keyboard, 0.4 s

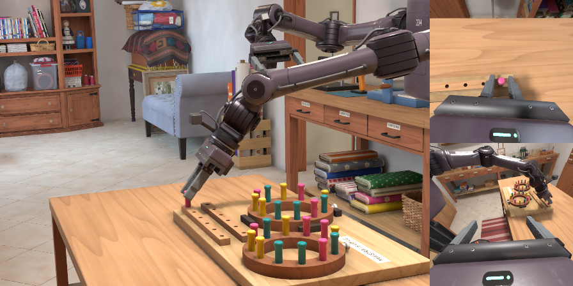R 179 154 1876, 24 40 -88, -97 5 -24, 110. L -71 391 1464, -60 79 -12, -20 0 98, 28. Camera 1303, -1 19 98, 100 3 0

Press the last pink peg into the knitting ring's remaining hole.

L> x28
